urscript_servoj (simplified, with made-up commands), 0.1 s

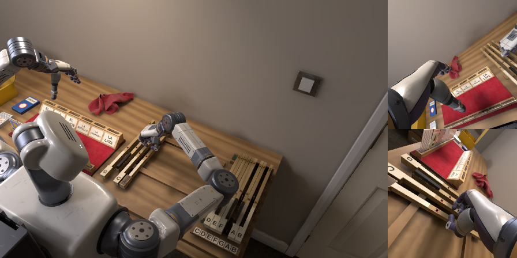R joints 74 19 -75 85 93 -64 -31, 534 62 50, -1 1 -100, 0 100 1, 5, tips 18 32 106, 18 62 108, 6 43 74, -9 40 66, -22 39 59. L joints 110 78 -65 120 92 -100 42, 420 343 330, 0 0 -100, -100 0 0, 96, tips 15 12 123, 21 -106 124, 4 -106 125, -13 -107 122, -28 -104 102. Torso joints 593. Base. Camera -186 -459 1031, 65 29 -70, 46 -89 6
right: servoj([1.2893, 0.3340, -1.3144, 1.4771, 1.6149, -1.1236, -0.5339])
right: rq_move(241)
right: set_thumb([0.018, 0.032, 0.106])
right: set_index([0.018, 0.062, 0.108])
right: set_middle([0.006, 0.043, 0.074])
right: set_ring([-0.009, 0.040, 0.066])
right: set_little([-0.022, 0.039, 0.059])
left: servoj([1.9271, 1.3588, -1.1267, 2.1025, 1.6013, -1.7418, 0.7331])
left: rq_move(0)
left: set_thumb([0.015, 0.012, 0.123])
left: set_index([0.021, -0.106, 0.124])
left: set_middle([0.004, -0.106, 0.125])
left: set_ring([-0.013, -0.107, 0.122])
left: set_little([-0.028, -0.104, 0.102])
set_torso([0.593])
set_base([0.000, 0.000, 0.0000])

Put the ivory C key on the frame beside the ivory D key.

right: servoj([1.2828, 0.2706, -1.3281, 1.4337, 1.5857, -1.1008, -0.5173])
right: rq_move(242)
right: set_index([0.018, 0.061, 0.108])
right: set_little([-0.022, 0.039, 0.058])
left: servoj([1.9283, 1.3575, -1.1260, 2.1027, 1.6020, -1.7427, 0.7348])
set_base([0.000, 0.000, -0.0001])
